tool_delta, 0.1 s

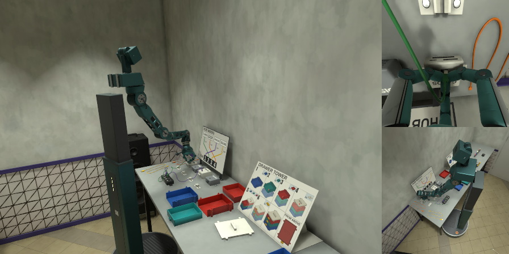R -55 795 2087, 17 97 17, 13 -19 97, 4, tips 0 -13 136, 11 7 136, -5 3 131. Base. Camera 825, -1 23 97, 100 6 0

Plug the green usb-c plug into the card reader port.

R498500502500499500496t500507497i490498495m504498496 B500500500
